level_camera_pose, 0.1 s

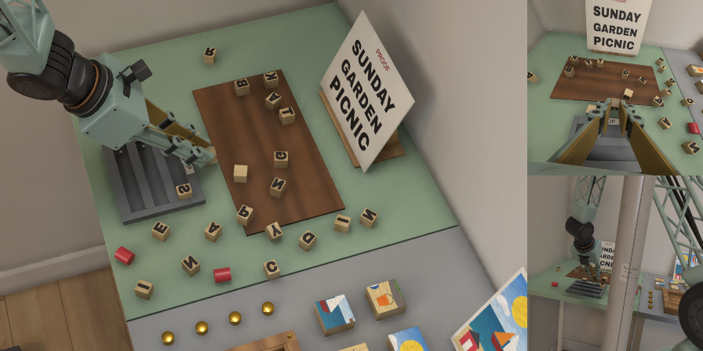R -100 1215 923, 63 76 12, 24 -4 -97, 19. Camera 1274, 1 81 58, 100 -1 0
R475804481563576512524496403019

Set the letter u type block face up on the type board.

R476801482565576501512490401009
